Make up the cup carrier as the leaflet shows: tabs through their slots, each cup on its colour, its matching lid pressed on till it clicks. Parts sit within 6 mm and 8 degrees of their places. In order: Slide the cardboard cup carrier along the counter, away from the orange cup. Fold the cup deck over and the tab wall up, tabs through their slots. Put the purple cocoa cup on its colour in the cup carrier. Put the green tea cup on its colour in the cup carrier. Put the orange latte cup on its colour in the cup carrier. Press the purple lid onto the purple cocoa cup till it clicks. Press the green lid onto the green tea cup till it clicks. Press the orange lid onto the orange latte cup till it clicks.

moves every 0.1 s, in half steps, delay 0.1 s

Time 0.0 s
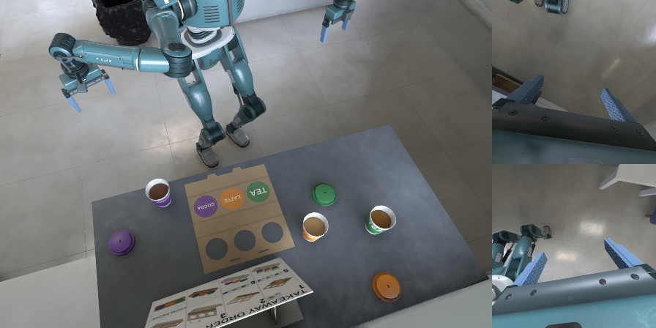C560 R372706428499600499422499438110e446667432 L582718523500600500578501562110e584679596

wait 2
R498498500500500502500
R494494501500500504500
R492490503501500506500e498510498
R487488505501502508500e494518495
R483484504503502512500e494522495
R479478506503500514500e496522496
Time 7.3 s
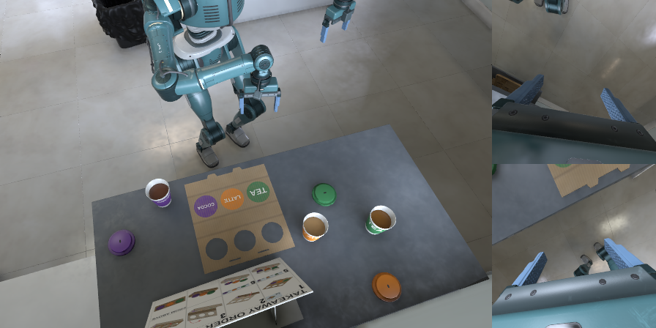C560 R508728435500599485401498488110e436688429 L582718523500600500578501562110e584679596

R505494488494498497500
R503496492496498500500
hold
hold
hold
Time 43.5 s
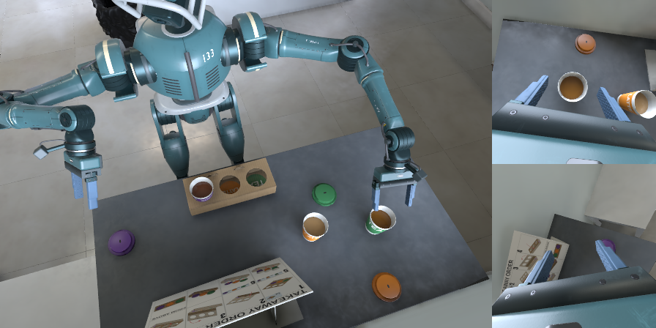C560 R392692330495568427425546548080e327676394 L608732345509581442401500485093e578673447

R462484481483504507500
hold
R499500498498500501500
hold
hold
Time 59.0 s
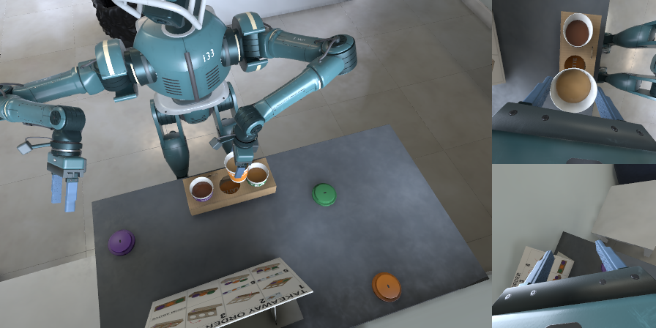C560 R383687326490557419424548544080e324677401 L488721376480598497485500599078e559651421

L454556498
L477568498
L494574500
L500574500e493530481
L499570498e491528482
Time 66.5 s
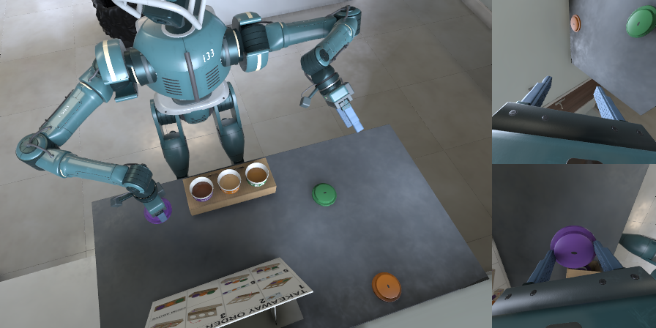C560 R429740347500600500438500579073e356688365 L574688387556557440502571570081e579673484

R580472559
R573482555
R559494544
R534500526e537496490
R513500509
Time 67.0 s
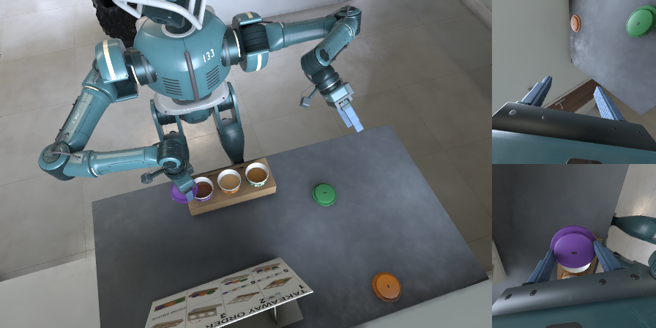C560 R449734362500600500438500579073e374688358 L574688387556557440502571570081e579673484

hold
hold
hold
hold
hold
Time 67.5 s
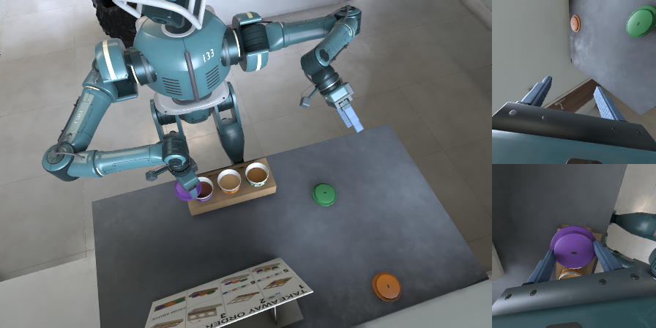C560 R450734363500600500438500579073e376687358 L574688387556557440502571570081e579673484

R516506514491500498500
R533510530484500496500
R542512540482498495500
R537512538482500495500
R523518523
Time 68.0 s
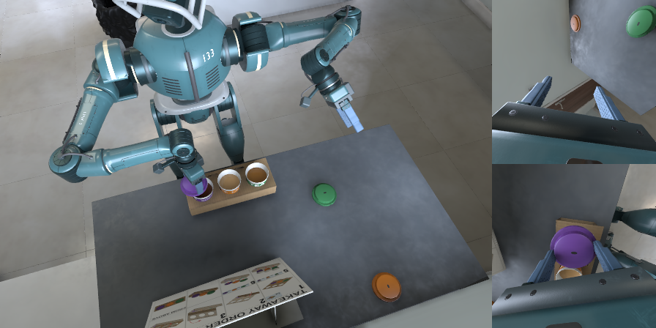C560 R456736368502600492438508578073e382688357 L574688387556557440502571570081e579673484

R508524508
R500526500
R499524498
R502514491
R504504484
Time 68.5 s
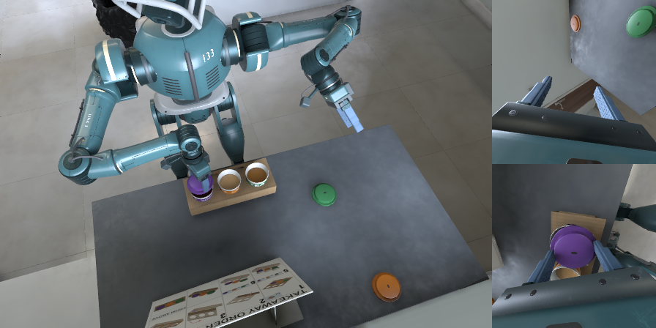C560 R459742371504599487438512578073e385691356 L574688387556557440502571570081e579673484

R505500482
R504500484
R502502491507500502500
R501504496514500505500
R501508498518500505500
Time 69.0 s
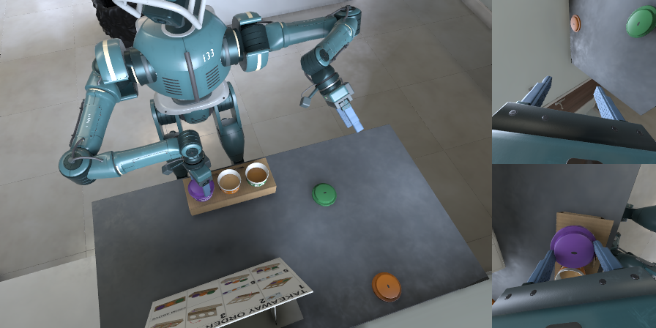C560 R460742367503599489438511578073e385691356 L574688387556557440502571570081e579673484

R502510499518500504500
R500512500
R500516500502500501500
R498524501
R498534501
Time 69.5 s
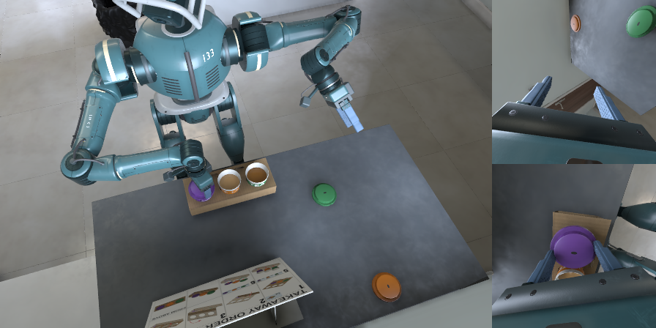C560 R460744367500600500438500578073e386692357 L574688387556557440502571570081e579673484

R498534501
R499534498
hold
hold
R499516498 L504532484504502507503
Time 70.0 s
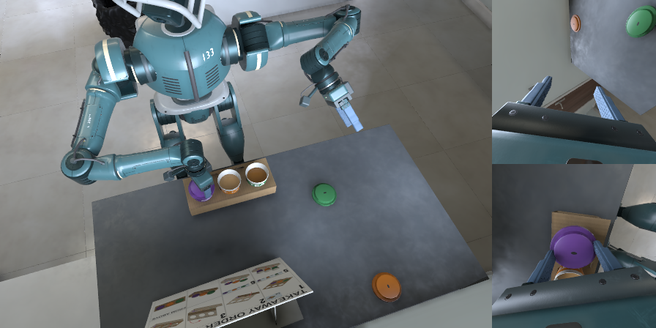C560 R460744368500600499438501578073e386693357 L574688388556557440502572570081e579673484

R499502498501500502511 L507566473510508516500
R499500498 L506594469522516529500
R497494497500500500507 L501602475531522539500
R490468492 L497604474538524542500
R477438483498500501500 L494604471540524541500
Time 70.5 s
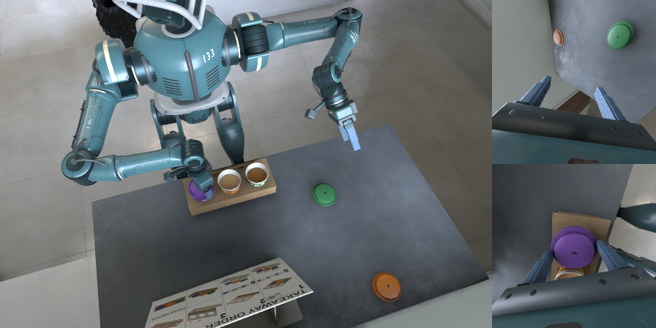C560 R460744367500600500438500578084e386692357 L575705382537575445497560580084e579674483

R448432468486500502500 L488598464541524539500
R421438453474500503500 L483596459544526540500e502474398
R405446447468500504500 L479594462545526538500
R405446449466500505500 L480596472544524534500
R404444451464500505500 L484588486541522528500
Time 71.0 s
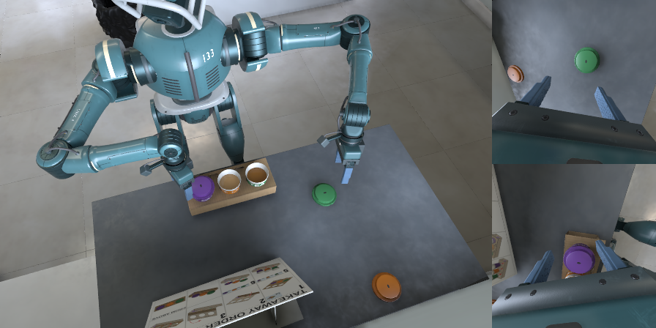C560 R444729358498599485438511578080e372683358 L572732374497597476501524597084e580667461

R403444454466500505500 L486574495535518524500
R403442456466500505500 L494542500523510515500
R403440456466500505500 L498516501
R406438457466500505500
R405436455466500505500
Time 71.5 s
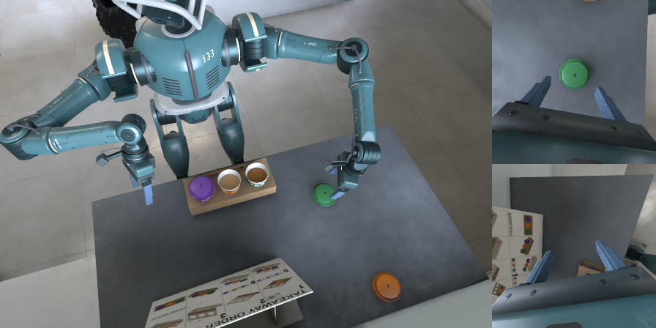C560 R420714346495589455437532571080e348676370 L569747372479598503511500599084e576671442

R411434454466500505500
R413434453466502505500
R413430453466502505500
R417432454468500504500
R426444456470500504500
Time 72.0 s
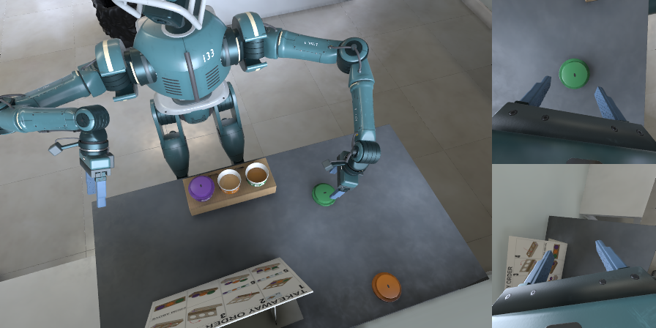C560 R396696334491571430436549558080e330675389 L569747372479598502511500599084e576671442

R438462461474500505500
R463482477485500504500
hold
hold
R502502499
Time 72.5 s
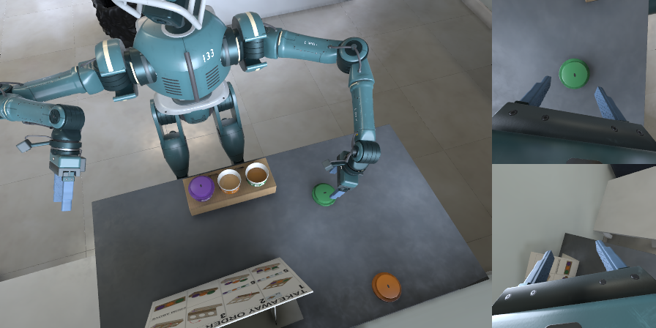C560 R383687327490557419434557548080e323676401 L569747372479598502511500599084e576671442

hold
hold
hold
R500502500
hold
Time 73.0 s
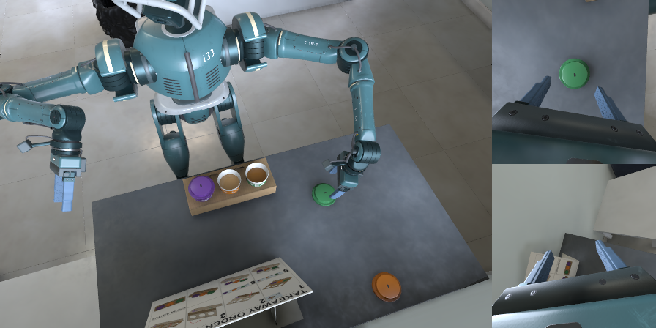C560 R383687327489557419434557549080e323676401 L569747372479598502511500599084e576671442

hold
hold
L493532504
L487564506
L485582506
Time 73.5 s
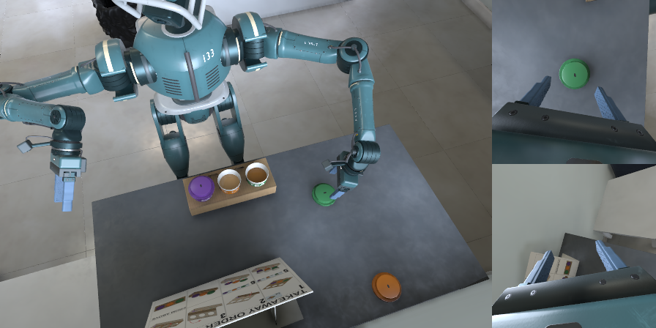C560 R383687327489557419434557549080e323677401 L569749372479598502511500599084e576671442

L490576503
L494560502e494516485
L496542501e495508489
L498520499e498508494
Le500506500
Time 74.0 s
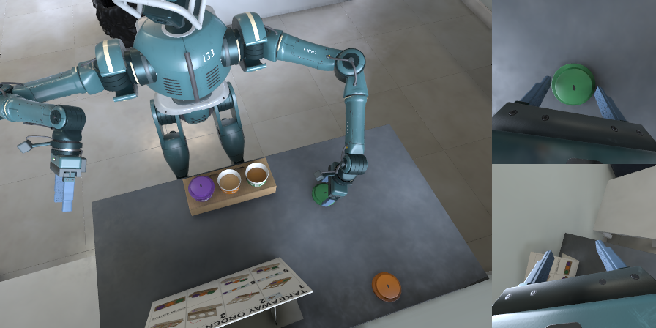C560 R383688327489557419434557549080e323677401 L566766373479598502511500599084e575677438

R502500499
L500500500500500500497
L500500500500500500496
hold
L500500500500500500497
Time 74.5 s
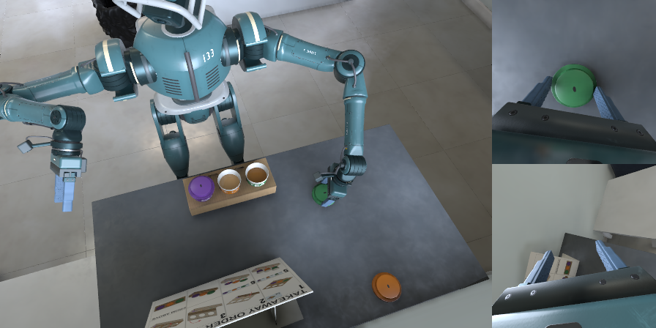C560 R383688327489557419434557549080e323676401 L566767373479598502511500599080e575678438

hold
L500500500500500500497
hold
L500500500500500500497
hold
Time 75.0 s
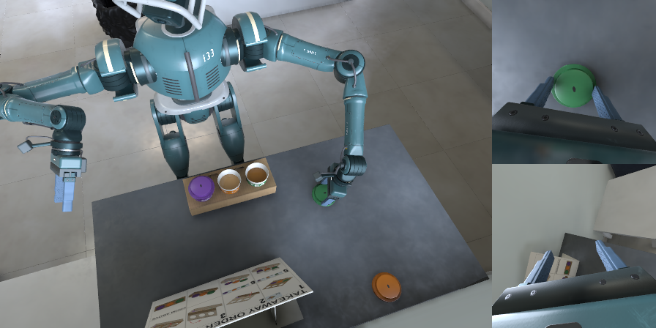C560 R383688327489557419434557549080e323676401 L566767373479598502511500599074e575678438

L500500500500500500497
hold
hold
L500496500500500500496
L500470500500500500509
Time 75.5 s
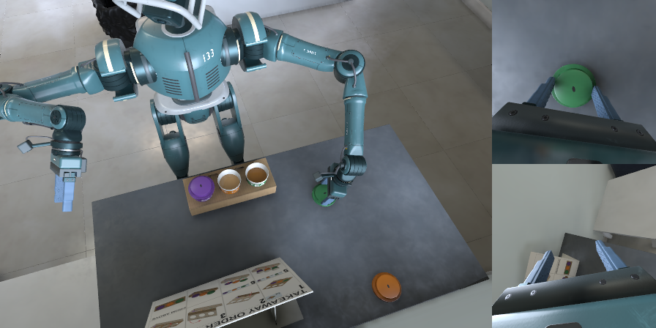C560 R383687327489557419434557549080e323676401 L566767373479598502511500599071e575678438

L500448500
L501458502
L501484502
L500498500
hold
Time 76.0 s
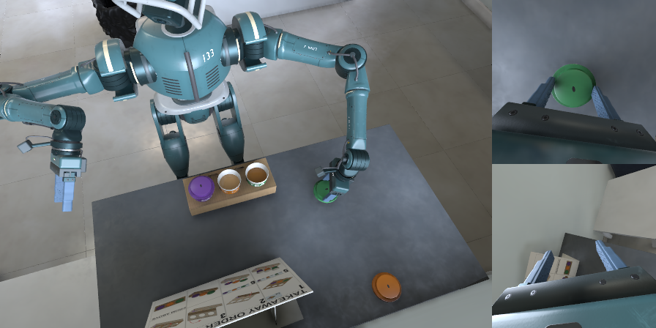C560 R383687327489557419434557549080e323676401 L566760373479598502511500599071e576675440

hold
hold
L478480504
L453460511
L429448513
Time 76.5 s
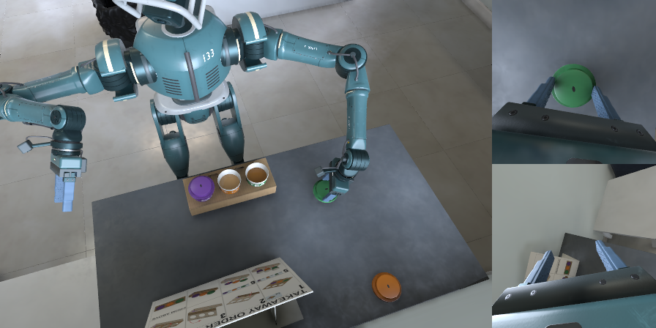C560 R383688326489557419434557549080e323676401 L565758373479598502511500599071e576674441

L416450510e500470506
L411448507e495468497
L411446509e492466492
L410448514e492472494
L409452516500500500500
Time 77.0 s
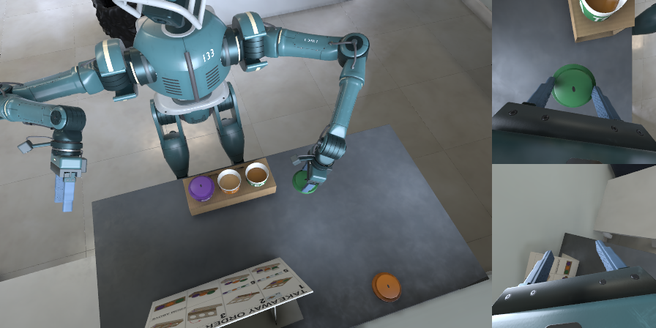C560 R383688327489557419434557549080e323677401 L543744376479598502511500599071e576666443

L410458520
L410462520
L416478520
L434492516
L461500510
